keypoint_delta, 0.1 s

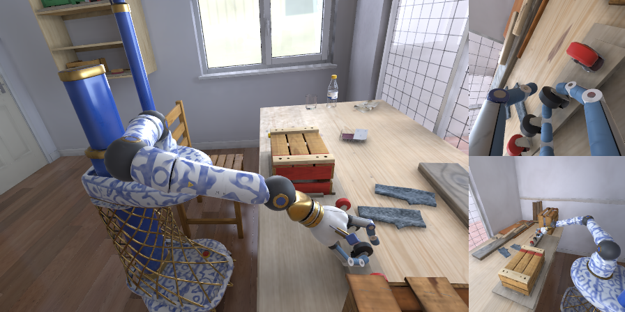R 251 483 395, 77 64 -8, -63 77 7, 36, tips 0 -26 147, 22 13 146, -22 13 146. Base. Camera 1333, -5 48 88, 99 10 0

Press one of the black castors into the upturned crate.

R500500500497503500503496500t500506500i501501501m501500500 B500500500
